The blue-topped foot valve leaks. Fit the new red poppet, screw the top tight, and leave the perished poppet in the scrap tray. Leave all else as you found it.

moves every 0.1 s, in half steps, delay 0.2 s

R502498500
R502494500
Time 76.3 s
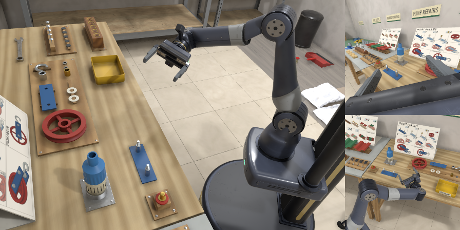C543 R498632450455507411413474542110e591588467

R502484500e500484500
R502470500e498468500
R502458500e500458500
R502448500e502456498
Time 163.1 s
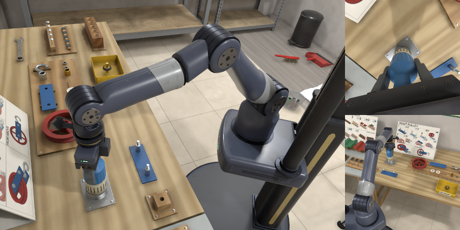C543 R460659362500600500531500595057e531582405

R502498500502606500500
R502498500502606500500
R502498500502606500500
R502498500502606500500
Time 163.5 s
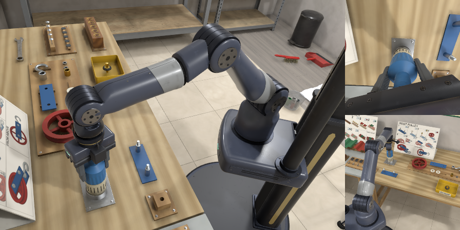C543 R460659363500600500585500552057e531582405

R502498500502606500500
R502498500500606500500
R502498500500604500500
R502498500500606500500
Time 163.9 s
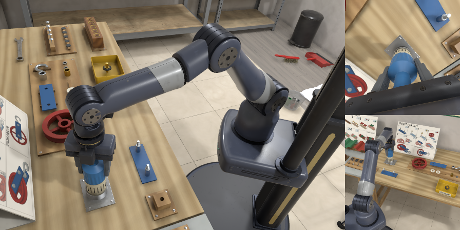C543 R460659363500600500597500476057e531582405

R502498500500606500500
R502498500500606500500
R502498500500606500500
R502498500500604500500
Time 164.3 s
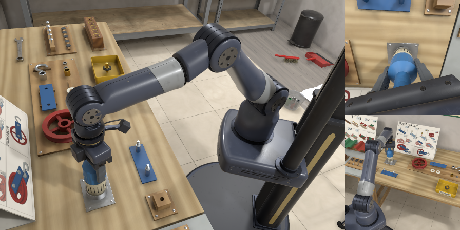C543 R460659362500600500550500413057e531582405

R500498502500604500500
R500498502500606500500
R500498502500608500500
R502498502500608500500
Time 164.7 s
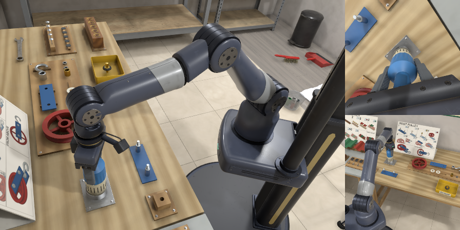C543 R460659362500600500474500403057e531582405

R502498502500606500500
R502498502500602500500
R502498502500586500500
R502498502500570500500
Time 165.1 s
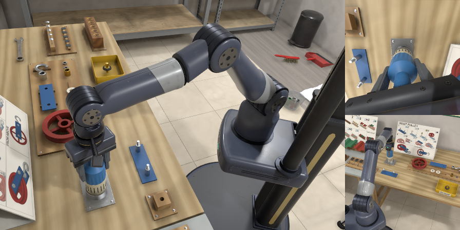C543 R460659362500600500412500452057e531582405

R502498502500566500500
R502498502500562500500
R502498502500556500500
R502498502500550500500
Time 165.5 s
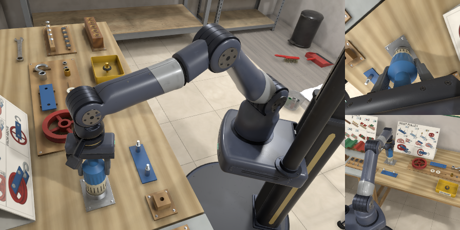C543 R460659362500600500400500500057e531582405

R502498502500546500500
R502498502500538500500
R502498502500524500500
hold
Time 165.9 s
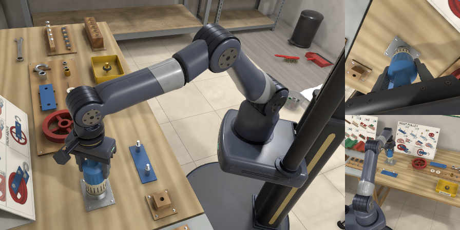C543 R460659362500600500405500531057e531582405

hold
R502498502500508500528
hold
R502498500
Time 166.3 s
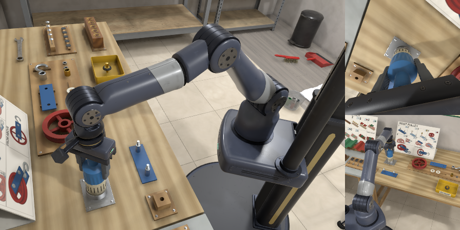C543 R460659363500600500406500533062e531582405

hold
hold
hold
hold
